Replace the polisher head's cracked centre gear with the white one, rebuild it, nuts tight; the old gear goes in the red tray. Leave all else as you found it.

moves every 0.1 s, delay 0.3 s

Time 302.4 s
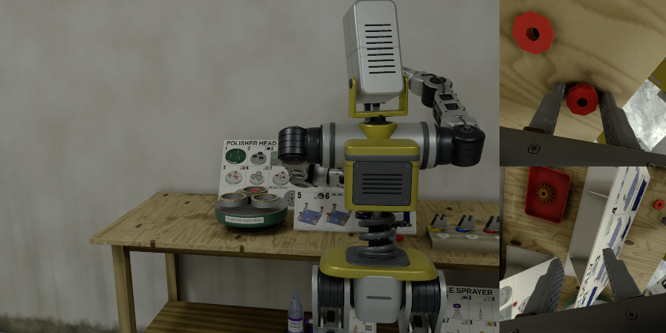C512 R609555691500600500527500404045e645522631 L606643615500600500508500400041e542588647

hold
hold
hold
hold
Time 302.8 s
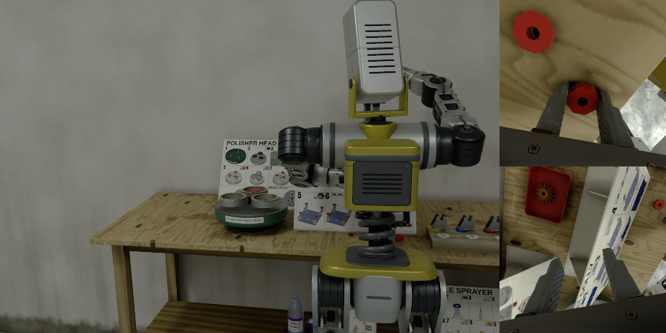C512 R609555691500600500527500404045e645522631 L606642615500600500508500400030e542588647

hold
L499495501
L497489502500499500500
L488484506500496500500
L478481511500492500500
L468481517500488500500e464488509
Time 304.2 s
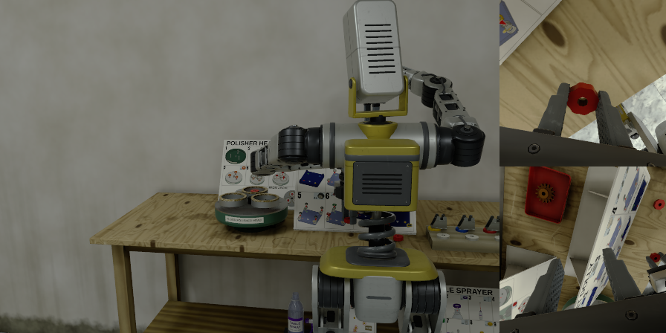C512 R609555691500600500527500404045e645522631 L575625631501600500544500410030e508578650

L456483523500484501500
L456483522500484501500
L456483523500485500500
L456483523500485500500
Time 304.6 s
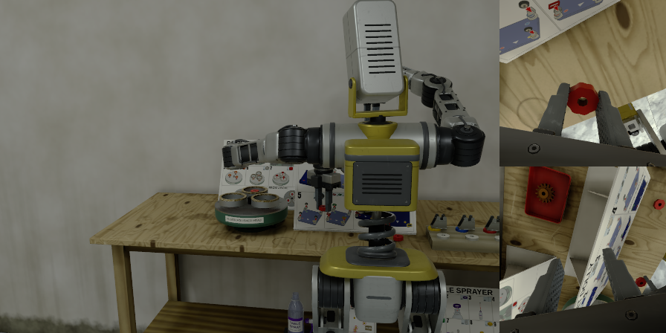C512 R609555691500600500527500404045e645522631 L556617641500600500564500424030e486570642

L456484523500485501500
L455485523500484501500
L455488523500484500500
L456493523500485500500
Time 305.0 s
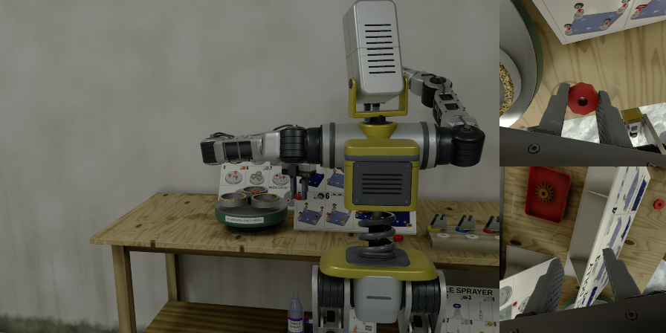C512 R609555691500600500527500404045e645522631 L536610651501600500581499441030e470562628

L460499521500487501500
L470509515500490501500
L481516510501494501500
L491516504
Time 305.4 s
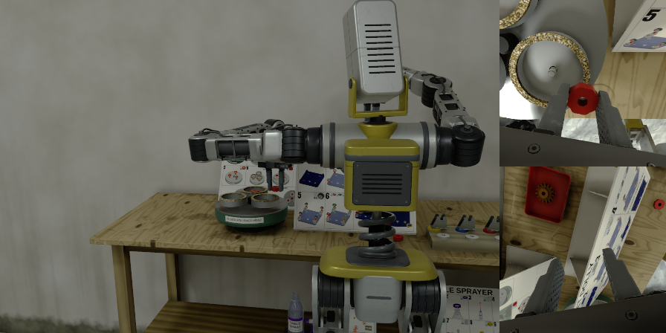C512 R609555691500600500527500404045e645522631 L517605662501600499592499461030e462557616

L498512501500499500500
L501507500
hold
L500500500
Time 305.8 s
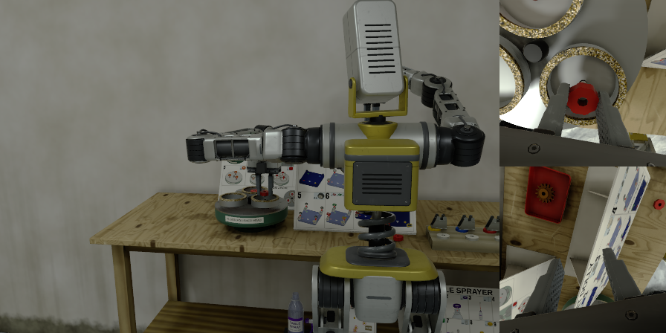C512 R609555691500600500527500404045e645522631 L510611665500600500595500468030e461557613

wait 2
L500501500
L500502500
L500503500
L500504500
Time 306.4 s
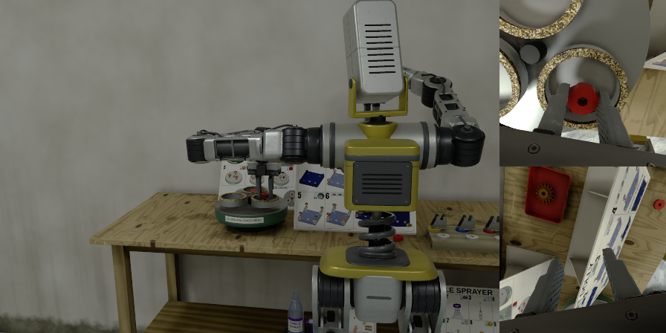C512 R609555691500600500527500404045e645522631 L510612665500600500595500469030e461558613

L500505500
L500505500
L500505499
L500505499
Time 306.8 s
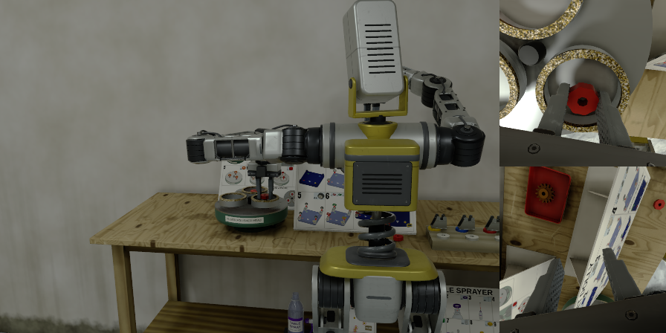C512 R609555691500600500527500404045e645522631 L510614665500600500595500469030e461558613

L500503500
hold
hold
L500501500500523500500
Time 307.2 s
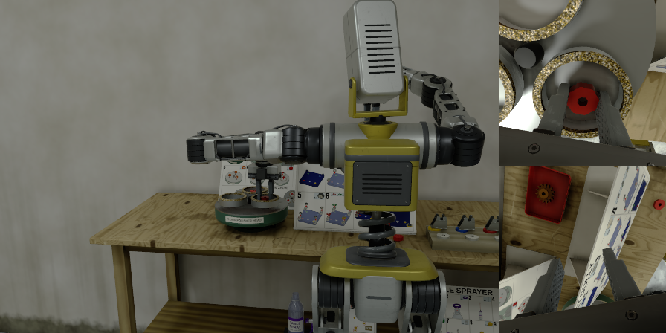C512 R609555691500600500527500404045e645522631 L510616665500600500595500469030e461558613

L500501500500546500500
L500501500500555500500e500497501
L500501500500556500500
L500501500500556500500
L500501500500555500500
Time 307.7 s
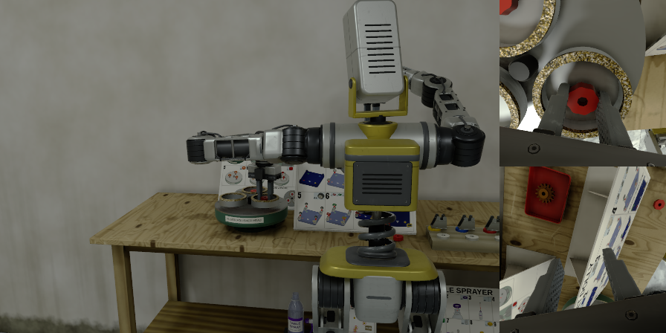C512 R609555691500600500527500404045e645522631 L510616665500600500585500448030e461558613

L500501500500555500500
L500501500500555500500
L500501500500555500500
L500501500500555500500
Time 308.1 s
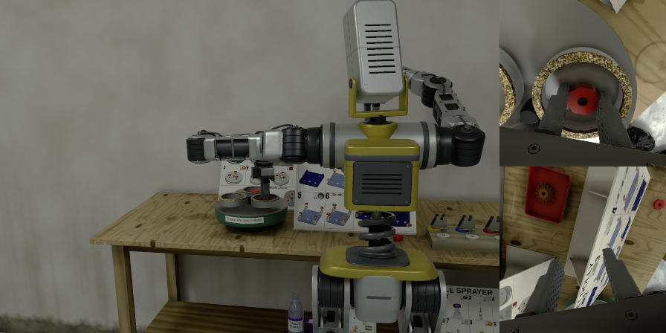C512 R609555691500600500527500404045e645522631 L510616665500600500518500402030e461558613

L500501500500555500500
L500501500500555500500
L500501500500555500500
L500501500500555500500e500497501
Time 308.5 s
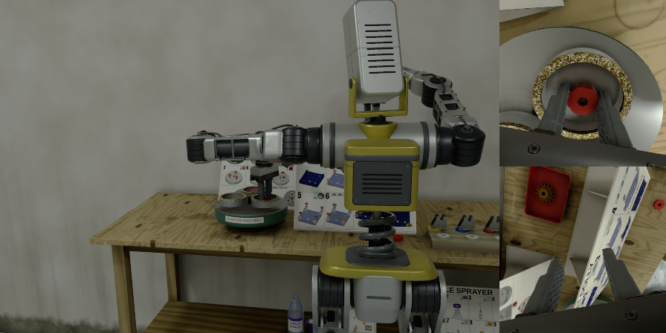C512 R609555691500600500527500404045e645522631 L510616665500600500439500421030e461558613

L500501500500555500500
L500501500500552500500
L500501500500537500500
L500501500500519500510
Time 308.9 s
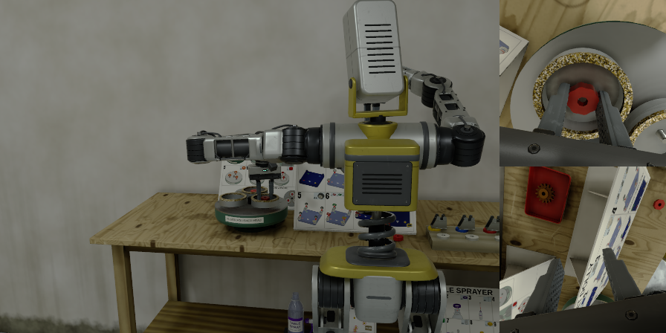C512 R609555691500600500527500404045e645522631 L510616665500600500400500502030e460557613

L500501500500507500500
L500501500500502500500
hold
hold
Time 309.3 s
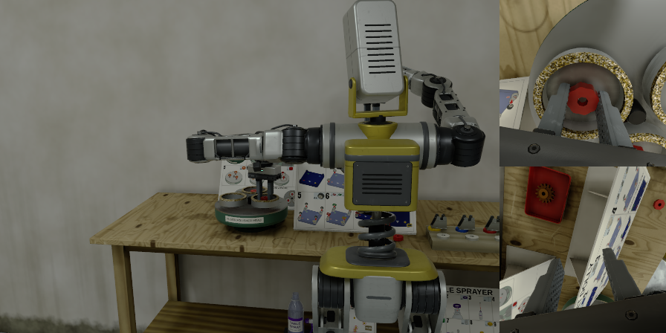C512 R609555691500600500527500404045e645522631 L510616665500600500416500555030e460557613

hold
L500500501500477500500
L500500501500454500500
L500500500500445500500
L500500499500445500500
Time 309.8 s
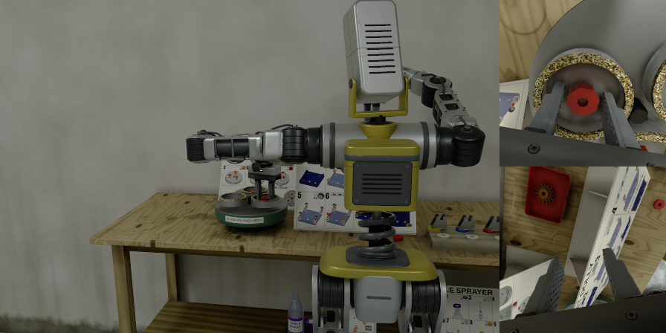C512 R609555691500600500527500404045e644522631 L510616665500600500417500556040e460557613

L500500500500445500500
L500499500500445500500
L500500500499445500500
L500500500499445500500e500496502
